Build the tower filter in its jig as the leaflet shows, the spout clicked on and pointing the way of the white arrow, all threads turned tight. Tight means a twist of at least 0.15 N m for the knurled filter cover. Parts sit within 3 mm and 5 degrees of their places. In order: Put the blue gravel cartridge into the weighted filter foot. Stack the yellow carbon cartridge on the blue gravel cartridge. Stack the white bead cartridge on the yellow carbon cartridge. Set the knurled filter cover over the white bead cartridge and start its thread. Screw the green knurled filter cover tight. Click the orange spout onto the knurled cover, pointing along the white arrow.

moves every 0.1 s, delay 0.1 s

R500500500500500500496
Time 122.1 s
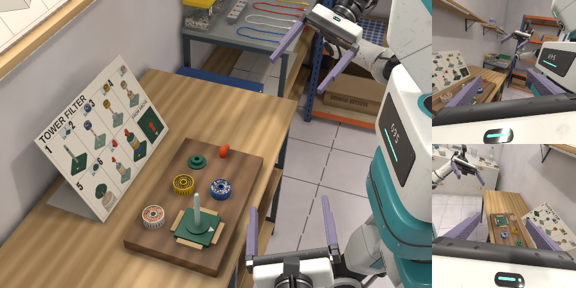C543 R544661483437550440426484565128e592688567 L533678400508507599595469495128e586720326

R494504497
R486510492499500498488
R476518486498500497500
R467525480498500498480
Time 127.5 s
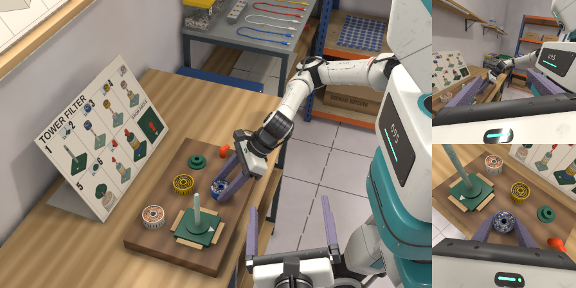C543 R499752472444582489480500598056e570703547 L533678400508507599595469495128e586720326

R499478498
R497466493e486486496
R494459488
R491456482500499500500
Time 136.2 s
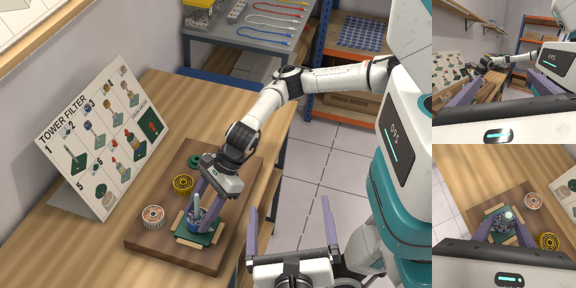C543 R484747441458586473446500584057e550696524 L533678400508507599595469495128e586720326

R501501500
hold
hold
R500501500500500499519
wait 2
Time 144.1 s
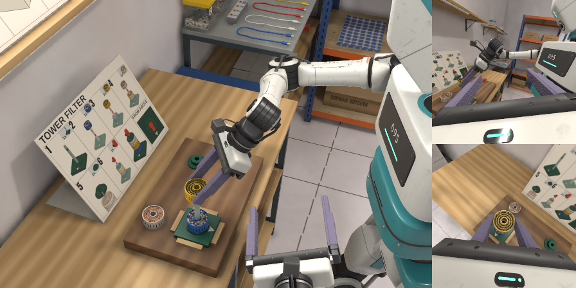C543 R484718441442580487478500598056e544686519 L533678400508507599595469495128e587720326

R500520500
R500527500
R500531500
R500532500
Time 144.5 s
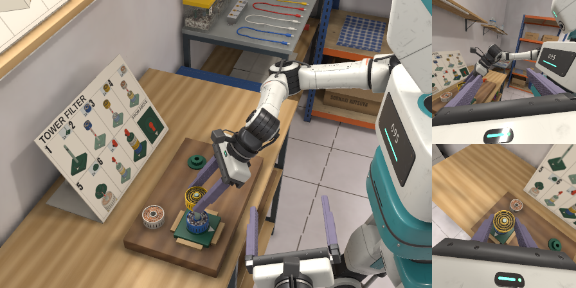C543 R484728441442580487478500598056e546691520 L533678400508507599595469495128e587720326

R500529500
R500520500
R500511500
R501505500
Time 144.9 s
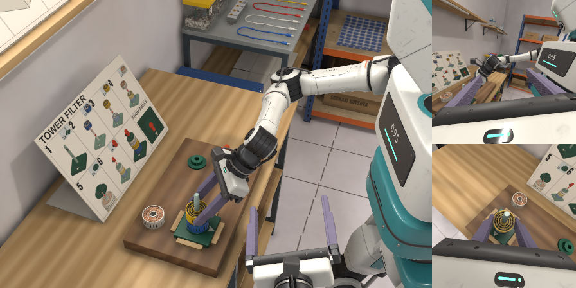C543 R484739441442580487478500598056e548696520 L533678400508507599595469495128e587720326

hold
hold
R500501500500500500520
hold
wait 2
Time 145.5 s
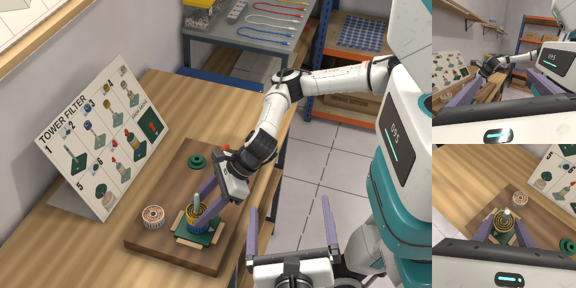C543 R484740441442580487478500598060e548696520 L533678400508507599595469495128e587720326

hold
hold
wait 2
R500489500
R499478500501500499500
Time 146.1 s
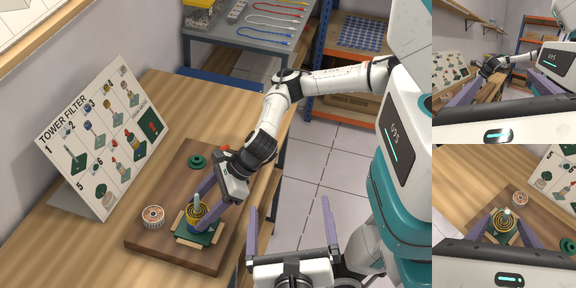C543 R484740441442580487478500598076e548695520 L533678400508507599595469495128e587720326

R496466501
R493459502500499500500
R486461503500495500500
R479470505500491500500
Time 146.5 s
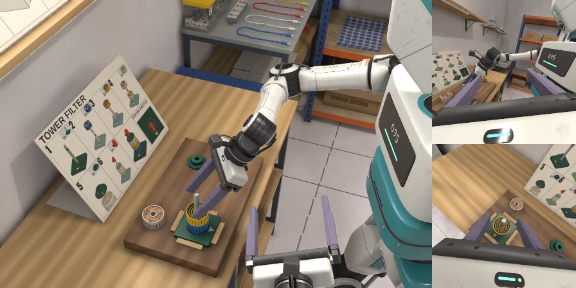C543 R482724442442581486476500597076e545687520 L533678400508507599595469495128e587720326

R472486507500489501500
R467502507499487501503
R467516507499485501500
R469526507499484501504
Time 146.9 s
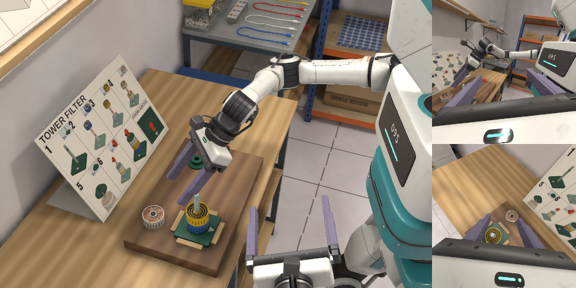C543 R469720445446580476459500591076e545685522 L533678400508507599595469495128e587720326

R472533506499484501500
R475536505499484501500
R481533504500488501500
R487528503500492501500
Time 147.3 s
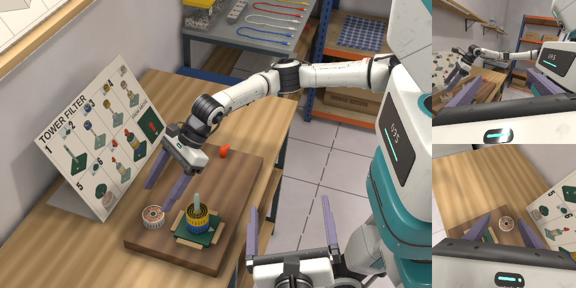C543 R457734447453580463439501579080e546690520 L533678400508507599595469495128e587720326

R495518501500495501500
R499508500
hold
hold
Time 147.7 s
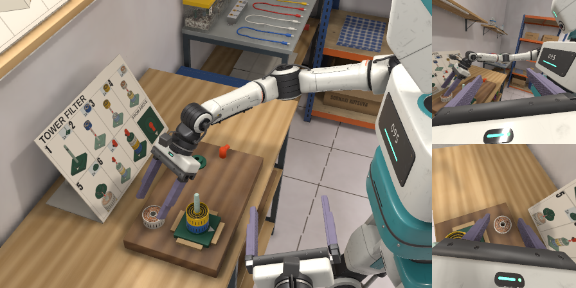C543 R455740448454579460434500575080e546692519 L533678400508507599595469495128e587720326

hold
R500508500
R500515500499500500500
R501519500
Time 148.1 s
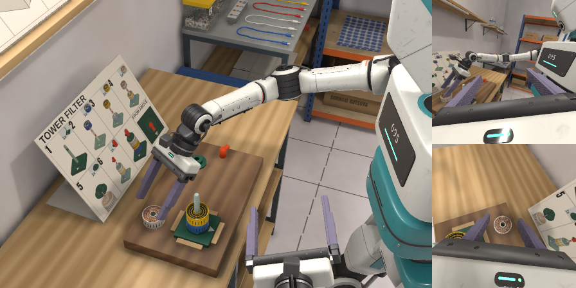C543 R455741448454579460434500575080e546692519 L533678400508507599595469495128e587720326

R500519500
R500518500
R500515499
R500508500
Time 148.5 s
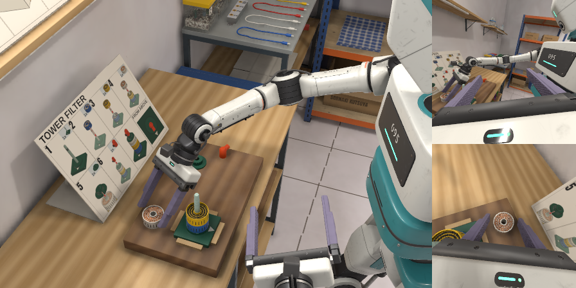C543 R455751448454579459434501575080e548696517 L533678400508507599595469495128e587720326

hold
hold
R500500500500500500460
R500500500500500500460
R500500500500500500460
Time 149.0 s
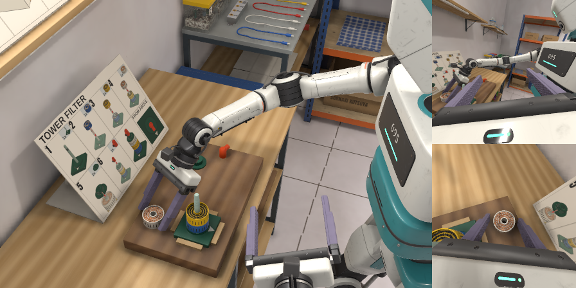C543 R455752448454579459434500575080e548697517 L533678400508507599595469495128e587720326

hold
R500500500500500500460
R500500500500500500490
R500500500500500500490
R500500500500500500490
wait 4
R500490500
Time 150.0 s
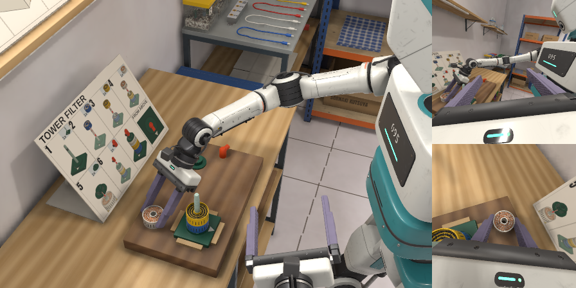C543 R455752448454579459434500575056e548697518 L533678400508507599595469495128e587720326

R501478500
R502465499
R504456498500501500500
R507452498500502500500
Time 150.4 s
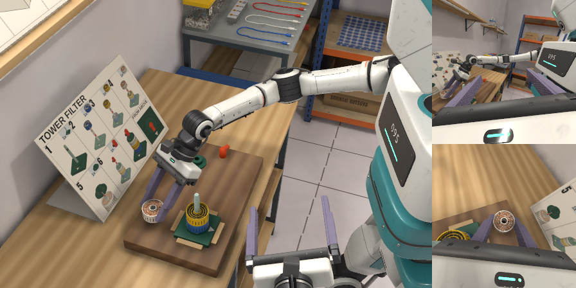C543 R456740447454579459434500575056e546691520 L533678400508507599595469495128e587720326

R511453498500503500500
R516455497500503500500
R520457496500504500500
R527463493500505499500
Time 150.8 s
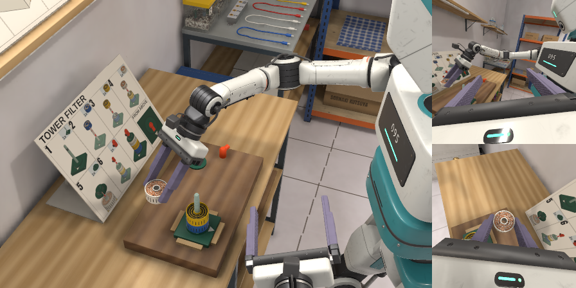C543 R461720446451578462438500578056e546683524 L533678400508507599595469495128e587720326

R534471492500505499500
R539484491500505500500
R541497490500504500500
R532511492500503499500
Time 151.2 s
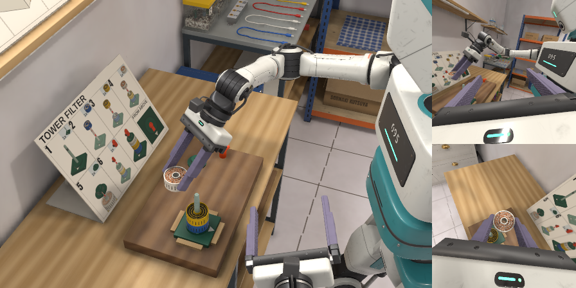C543 R477709443448578466445500583056e547681528 L533678400508507599595469495128e587720326

R520517495
R509513497
R503506499
hold
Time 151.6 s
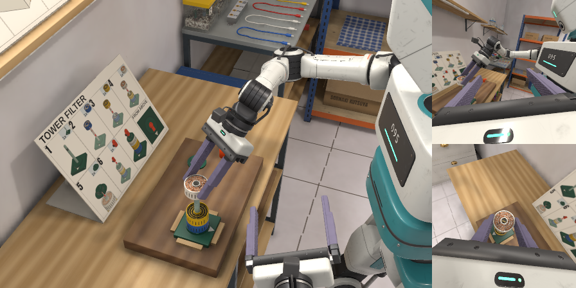C543 R484714441448579467446500584056e548684529 L533678400508507599595469495128e586720326

hold
R499500500500501500500
hold
R500500500
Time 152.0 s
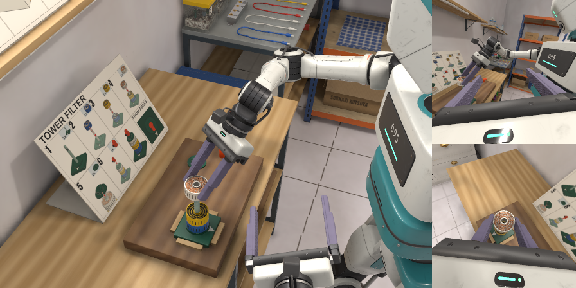C543 R484714441448579467447500585056e548684529 L533678400508507599595469495128e587720326

hold
R500504500
R500509500501499500500
R500511500
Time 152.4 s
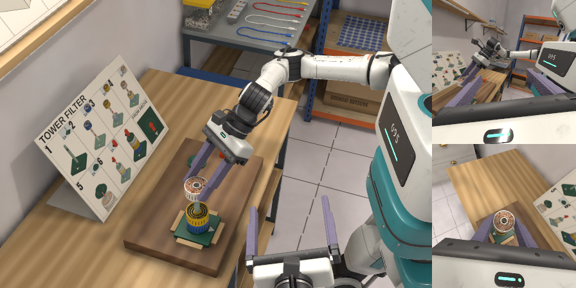C543 R484716441448579467446500584056e548684529 L533678400508507599595469495128e587720326

R500511500
R500515500
R500520500
R500526501
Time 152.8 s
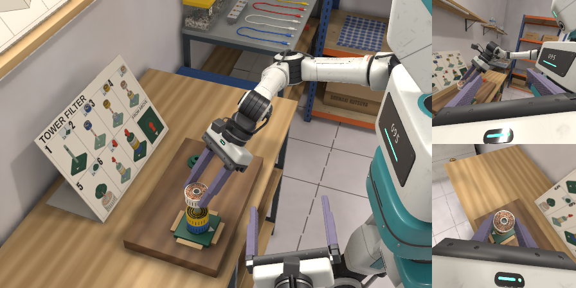C543 R484723441448579467446499584056e549688529 L533678400508507599595469495128e587720326

R500527500
R500520500
R501512500
R501505500
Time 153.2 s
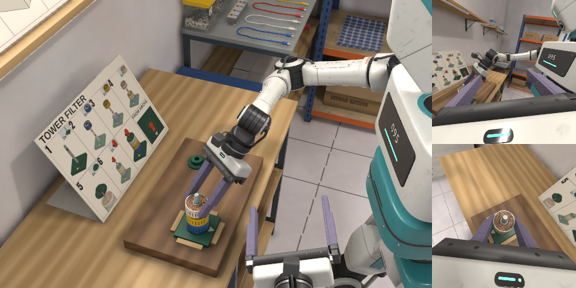C543 R484732441448579467446500584056e551692530 L533678400508507599595469495128e587720326

hold
hold
R500501500500500500520
hold
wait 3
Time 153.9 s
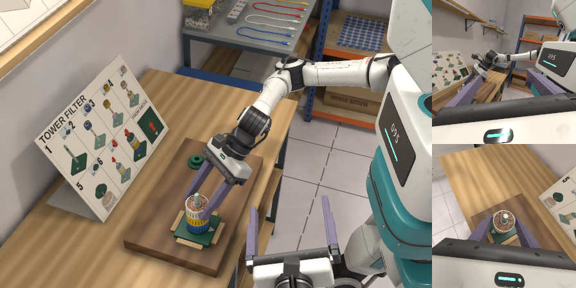C543 R484733441448579467446500584076e551693530 L533678400508507599595469495128e587720326

hold
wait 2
R504488502500496499500
R508476505502489497500
R511466513505476495500
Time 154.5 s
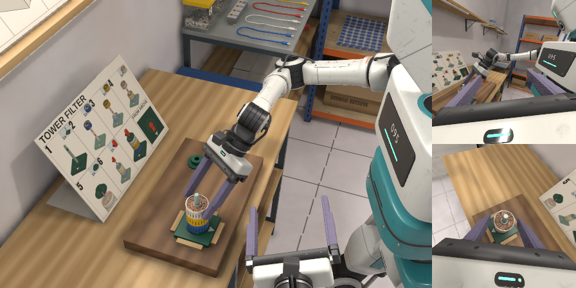C543 R486727442452580464440500580076e551689532 L533678400508507599595469495128e587720326

R514463521507465493500
R513468529508459493500
R510478536509456494497
R506491540510455496500
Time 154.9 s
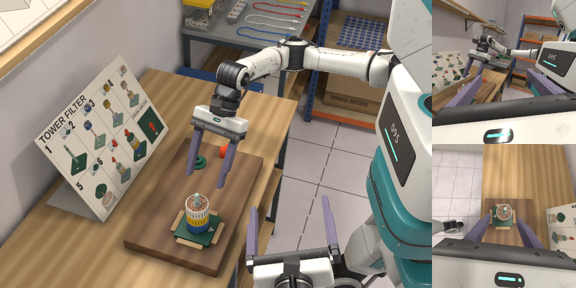C543 R491714454485588456405500532076e551678536 L533678400508507599595469495128e587720326

R503502541511456498500
R501510541512456501495
R499515540512456502490
R496520540511457504500
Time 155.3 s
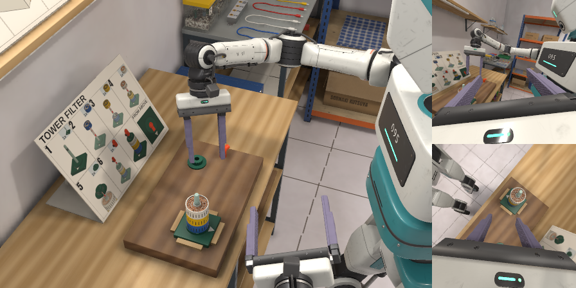C543 R492716470508594467404499474063e548674532 L533678400508507599595469495128e587720326

R494522539510457506494
R492524539510456508500
R490527538509456509500
R489531537506457510500
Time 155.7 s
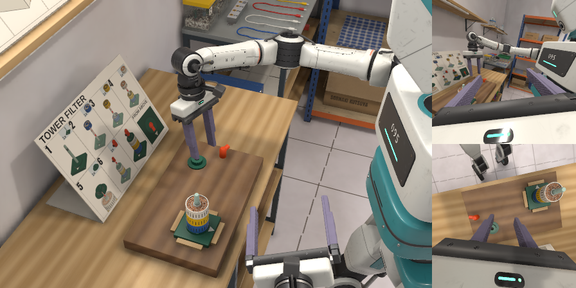C543 R489728489513599492448500415057e546672529 L533678400508507599595469495128e587720326

R488533536504458510500
R489532530503464509500
R492529521502473507497
R495518511501485504497
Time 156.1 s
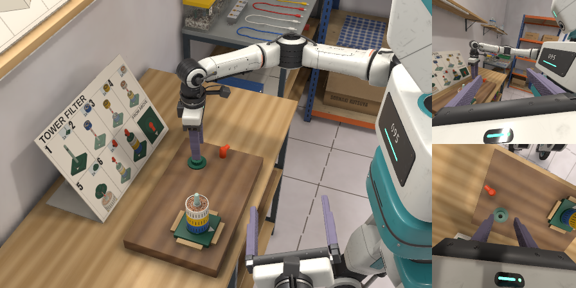C543 R484742502502600500499500400057e550677535 L533678400508507599595469495128e587720326

R498508504500494502497
hold
hold
hold
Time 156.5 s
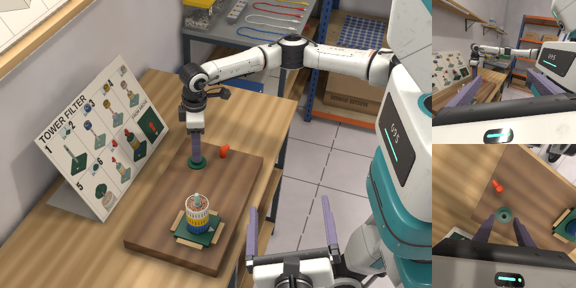C543 R483744503500600500505500400054e551678536 L533678400508507599595469495128e587720326

R500509500
R501518500500501500500
R501521500
R500518500
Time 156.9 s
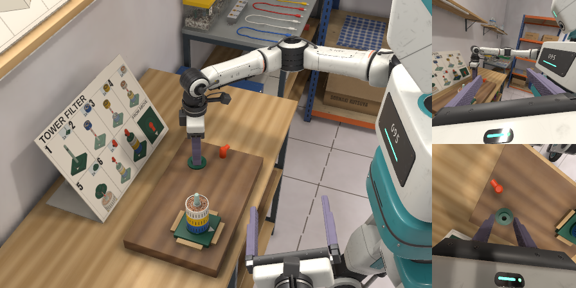C543 R484750503500600500504500400054e551680536 L533678400508507599595469495128e587720326

R500511500
hold
R500500500
R500500500500500500460
R500500500500500500460
R500500500500500500460
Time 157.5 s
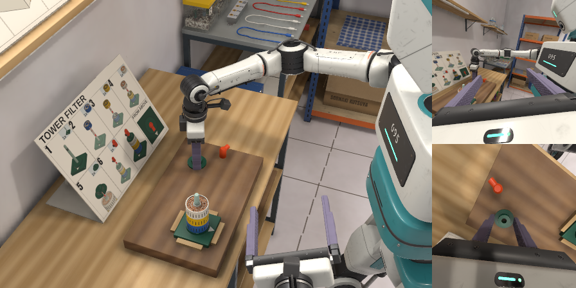C543 R484753503500600500504500400054e551682536 L533678400508507599595469495128e587720326

hold
R500500500500500500463
hold
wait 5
R500489497500499500500
